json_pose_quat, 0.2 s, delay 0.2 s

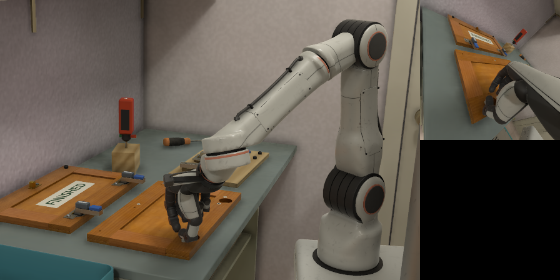R 456 147 824, 6 -9 -99, 53 -84 11, 2, tips 24 50 154, 26 85 157, 8 61 105, -14 57 94, -31 55 84. Camera 274 1383 1391, 10 -96 -26, -99 -11 3
{"arm": {"position": [0.456, 0.147, 0.824], "rotation": [0.052, 0.959, 0.278, 0.015], "gripper": 0.002, "thumb": [0.024, 0.050, 0.154], "index": [0.026, 0.085, 0.157], "middle": [0.008, 0.061, 0.105], "ring": [-0.014, 0.057, 0.094], "little": [-0.031, 0.055, 0.084]}}

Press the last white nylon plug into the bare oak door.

{"arm": {"position": [0.455, 0.147, 0.818], "rotation": [0.053, 0.959, 0.277, 0.013], "gripper": 0.003, "thumb": [0.024, 0.048, 0.155], "index": [0.025, 0.085, 0.157], "middle": [0.008, 0.062, 0.105], "little": [-0.030, 0.056, 0.083]}}
